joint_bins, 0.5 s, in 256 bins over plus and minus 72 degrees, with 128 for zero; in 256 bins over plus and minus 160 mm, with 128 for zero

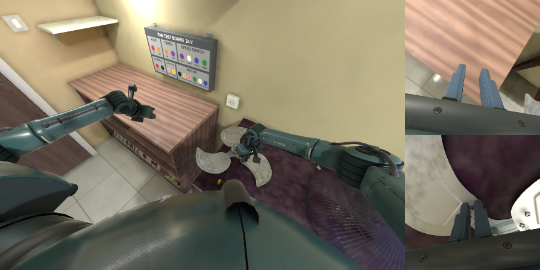R joints 65 19 -99 62 -103 65 -159, 515 -123 777, -1 0 -100, -44 90 1, 8. L joints 44 65 -54 102 48 -55 -140, 552 362 960, 61 0 -79, 0 -100 0, 23. Torso joints 470. Base. Head 11 49. Camera 106 15 1395, 65 13 -75, 20 -98 0

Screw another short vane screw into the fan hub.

127 127 128 125 128 127 127 13 128 128 128 128 128 128 128 53 128 128 128 128 128 128
